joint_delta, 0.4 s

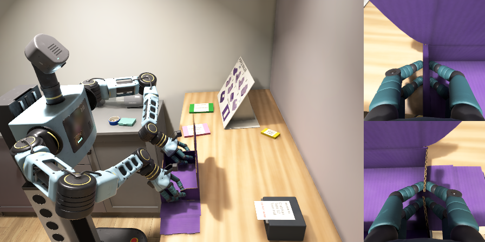R joints 93 42 -115 121 -139 66 3, 495 -115 881, 59 3 -81, 6 -100 0, 0, tips 19 -5 129, 19 7 130, -19 6 130, -19 -6 130. L joints 85 37 -111 119 -154 77 13, 512 107 883, 72 4 -69, 6 -100 1, 5, tips 18 12 130, 19 -9 130, -19 -9 129, -19 13 128. Torso joints 682. Base. Camera 643 -847 1643, -13 85 -51, 99 9 -9

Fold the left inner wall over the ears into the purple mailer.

R497496499493508496496500t499522486i500465475m500466474r500534475 L515475500470514513498495t500493497i500510495m500509496r500495498 B500500500
